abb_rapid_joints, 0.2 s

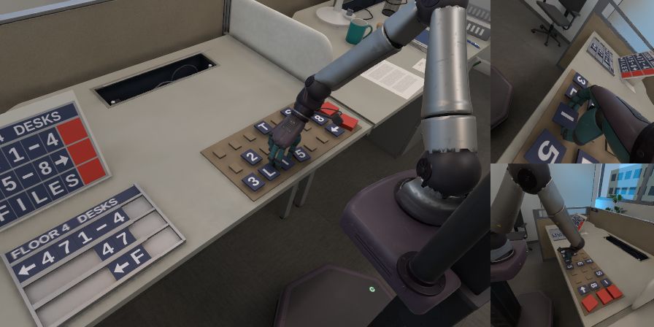R joints 24 50 31 108 20 39 -122, 427 110 25, 0 0 -100, -25 97 0, 42, tips 15 18 125, 24 74 125, 7 74 125, -10 41 66, -21 39 60. Torso joints 630. Base. Camera -141 657 794, 56 -41 -72, -49 -86 10
MoveAbsJ [24.3,50.0,30.9,107.7,19.8,39.3,-122.1], vmax, fine, tool0;
g_MoveTo 41.6;
Set_thumb [15.1,17.6,124.6];
Set_index [24.0,74.1,125.3];
Set_middle [6.7,74.5,125.3];
Set_ring [-10.0,40.6,65.8];
Set_little [-21.2,38.9,59.9];
Set_torso [629.5];
Set_base [0.0,0.0,0.0];

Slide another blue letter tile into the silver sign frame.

g_MoveTo 24.1;
Set_thumb [17.6,45.7,116.6];
Set_index [22.5,62.1,122.3];
Set_middle [5.7,63.5,121.3];
Set_ring [-10.0,40.6,63.3];
Set_little [-20.7,38.9,57.3];
Set_base [-0.1,-0.1,0.0];
